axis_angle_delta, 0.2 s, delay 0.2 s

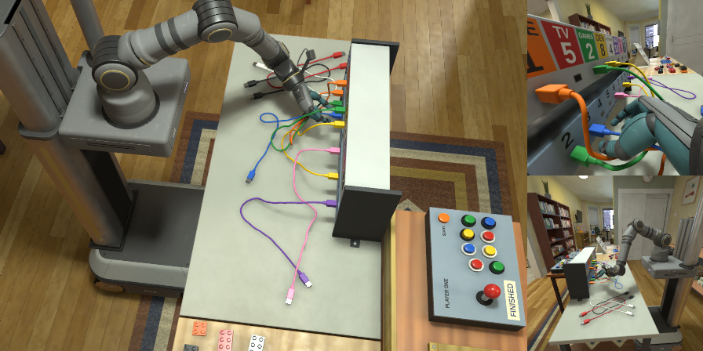R 564 102 88, 82 0 -58, 0 -100 0, 18, tips 13 18 104, 13 60 105, 5 37 61. Base. Camera 490 -824 1262, -6 51 -86, 99 12 0

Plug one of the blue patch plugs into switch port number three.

position: -3.4 0.5 3.8; rotation: -0.03 0.06 1.00 3.4; gripper: 1.8; thumb: 0.0 0.0 0.0; index: 0.0 0.0 0.0; middle: 0.0 0.0 0.1
base: 0.0 0.0 0.0
